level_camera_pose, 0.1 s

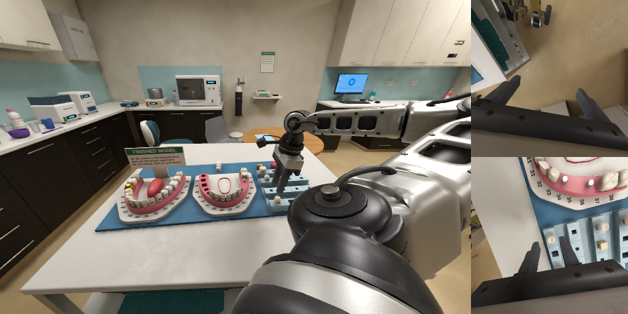R 139 321 413, -14 99 -1, -8 0 100, 38. L -444 47 -166, 0 100 0, -53 0 -85, 110. Base. Head -58 28. Camera 1287, 0 47 88, 100 0 0
R535580353486599499492500600038 L389512208500600500447500415110 B500500500 E500500

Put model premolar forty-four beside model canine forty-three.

R537585353486599498490500599038
